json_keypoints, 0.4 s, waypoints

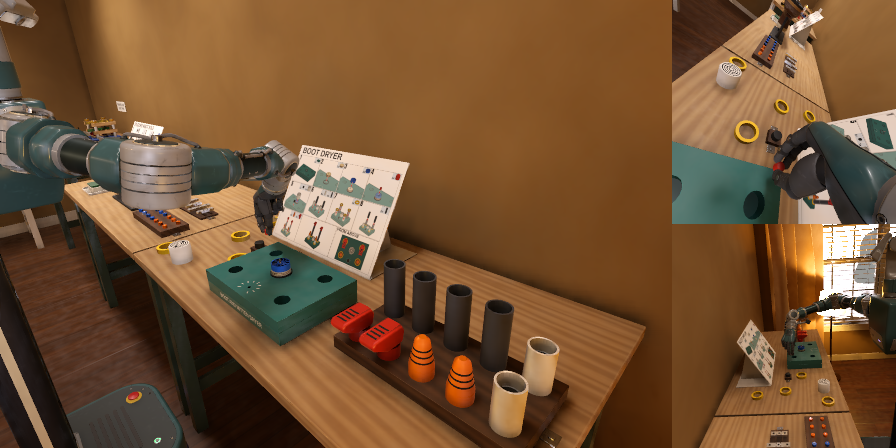R 481 -262 112, 0 0 -100, 25 97 0, 7, tips 16 34 124, 24 57 125, 6 56 125, -10 43 56, -22 42 51. Base. Camera -3 -1101 498, 60 70 -37, 74 -67 -5
{"arm": {"points": [480.9, -262.6, 231.5, 477.9, -275.1, 111.5, 484.7, -249.3, 111.6], "thumb": [15.5, 34.4, 123.9], "index": [24.0, 56.5, 125.0], "middle": [6.2, 55.6, 125.4], "ring": [-10.0, 43.0, 55.7], "little": [-21.7, 42.1, 50.8]}, "base": [0.0, 0.0, 0.000]}

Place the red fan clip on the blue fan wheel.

{"arm": {"points": [443.7, -349.7, 251.5, 441.1, -359.0, 131.5, 446.3, -339.7, 131.5], "thumb": [15.6, 44.9, 120.4], "index": [23.1, 52.3, 123.3], "middle": [6.3, 50.2, 122.7], "ring": [-10.1, 43.6, 55.4], "little": [-21.0, 41.3, 51.4]}, "base": [-0.1, -0.5, 0.000]}
